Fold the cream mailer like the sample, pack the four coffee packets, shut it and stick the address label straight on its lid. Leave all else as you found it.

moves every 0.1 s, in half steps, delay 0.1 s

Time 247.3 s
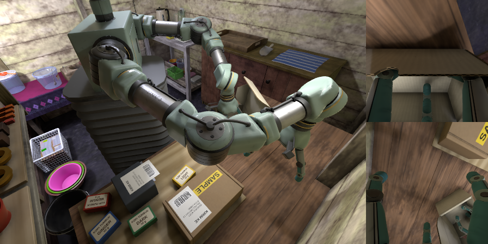C544 R567622334486599504452490587142t500409642i578545642m422545642e508569310 L547650405514599501445507583055t500535646i531481646m469482647e516560463

Lt500502501i501501501
Li501501502
hold
R498496507
R495498526
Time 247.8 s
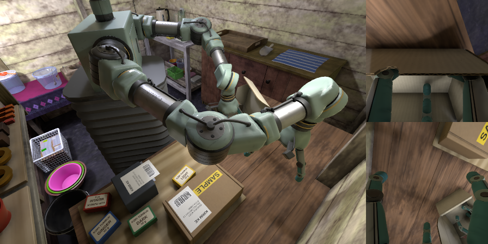C544 R567622334486599504452490587142t500409642i578545642m422545642e508569310 L547650404513599501445506583055t500536646i531482646m469482647e516560463

R489498547 Lt500502501
R472496554
R453494545 Lt500502502
R434494532 Li502500503
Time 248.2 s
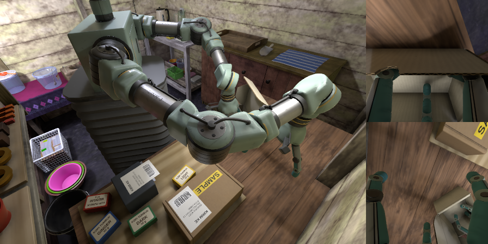C544 R565622340486599504452490587142t500409642i578545642m422545642e508569310 L547650404513599501445507583055t500536646i531482646m469482647e516560463

R426496526
R428496532
R436496546
R454494562m502503500
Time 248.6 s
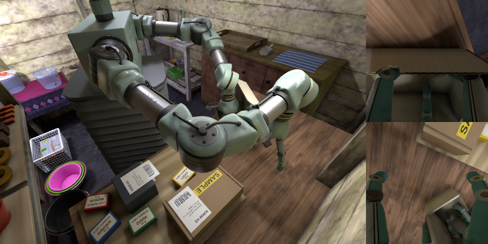C544 R555621344487599504452491587142t500409642i578545642m420541642e503568304 L547649404513599501445507584055t500536647i530483647m469482647e516560463

R470492574
R495490581m499507498
R515492579 Lt500501500i503499501
R538494570m497509497 Li503498501
